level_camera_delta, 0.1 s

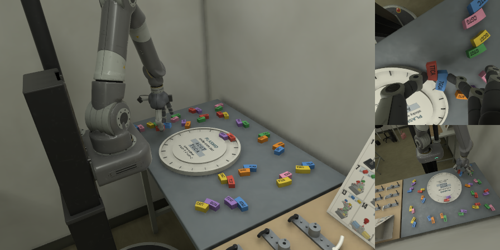R -182 640 1248, 0 100 3, 9 -3 100, 44, tips 0 -35 175, 30 113 166, 0 32 178, -30 113 166. Base. Camera 720, -4 47 88, 100 9 0

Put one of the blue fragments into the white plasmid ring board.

R553499478500526500485t500510498i500492505m500486496r500492505 B500500500
